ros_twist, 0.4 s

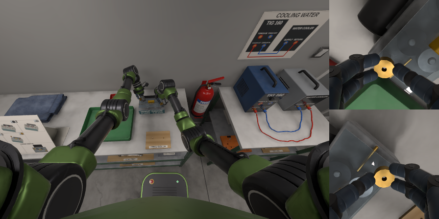R 649 24 960, -6 -7 -100, -65 -76 9, 17, tips 0 -19 144, 12 15 145, -12 15 145. L 696 190 961, 7 6 -100, -78 -62 -9, 16, tips 0 19 143, 12 -14 145, -12 -14 145. Base. Head 0 57. Camera 106 1 1720, 54 0 -84, 0 -100 0

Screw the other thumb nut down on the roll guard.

right_twist: {linear: {x: 0.003, y: 0.003, z: 0.000}, angular: {x: 0.00, y: 0.00, z: -0.11}}
right_gripper: {position: 0.002}
right_thumb: {thumb_x: 0.000, thumb_y: -0.007, thumb_z: 0.004}
right_index: {index_x: 0.000, index_y: 0.004, index_z: 0.002}
right_middle: {middle_x: 0.000, middle_y: 0.004, middle_z: 0.002}
left_twist: {linear: {x: -0.001, y: -0.001, z: 0.001}, angular: {x: 0.00, y: 0.00, z: -0.10}}
left_gripper: {position: 0.001}
left_thumb: {thumb_x: 0.000, thumb_y: 0.000, thumb_z: 0.000}
left_index: {index_x: 0.000, index_y: 0.000, index_z: 0.000}
left_middle: {middle_x: 0.000, middle_y: 0.000, middle_z: 0.000}
cmd_vel: {linear: {x: 0.000, y: 0.000}, angular: {z: 0.000}}
head: {pan: 0.00, tilt: 0.00}
